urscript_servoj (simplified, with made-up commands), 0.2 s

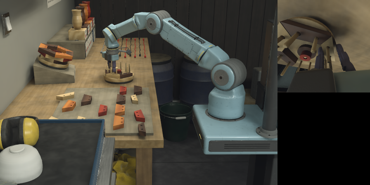R joints 42 60 -2 53 -22 80 -103, 560 -462 46, -2 -1 -100, 60 -80 0, 31. Torso joints 498. Camera 429 1436 603, 0 -94 -34, -100 0 0
servoj([0.7263, 1.0423, -0.0352, 0.9335, -0.3826, 1.3887, -1.7896])
rq_move(146)
set_torso([0.498])

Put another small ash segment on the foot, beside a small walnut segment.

servoj([0.7253, 1.0154, -0.0375, 0.9335, -0.3919, 1.4188, -1.8023])
